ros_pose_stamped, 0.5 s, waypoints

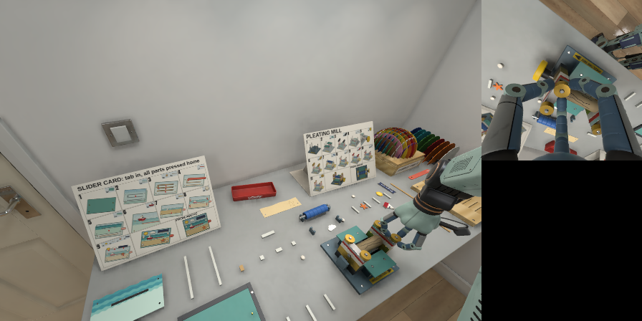R 327 -322 128, 1 0 -100, -33 94 0, 28, tips 0 -21 145, 19 11 145, -19 11 146. Base. Camera 62 202 668, 79 -8 -60, -10 -100 0
pose: {position: {x: 0.3271, y: -0.3215, z: 0.1280}, orientation: {x: -0.169, y: 0.986, z: -0.002, w: 0.003}}
gripper: {position: 0.0276}
thumb: {thumb_x: 0.0000, thumb_y: -0.0215, thumb_z: 0.1452}
index: {index_x: 0.0193, index_y: 0.0107, index_z: 0.1453}
middle: {middle_x: -0.0190, middle_y: 0.0108, middle_z: 0.1457}
base: {forward: 0.0000, left: 0.0000, turn_left: 0.000}

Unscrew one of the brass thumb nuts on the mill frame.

pose: {position: {x: 0.3269, y: -0.3214, z: 0.1279}, orientation: {x: 0.350, y: 0.937, z: 0.001, w: 0.003}}
gripper: {position: 0.0370}
thumb: {thumb_x: 0.0000, thumb_y: -0.0264, thumb_z: 0.1463}
index: {index_x: 0.0230, index_y: 0.0136, index_z: 0.1464}
middle: {middle_x: -0.0228, middle_y: 0.0125, middle_z: 0.1463}
base: {forward: -0.0001, left: 0.0001, turn_left: 0.000}
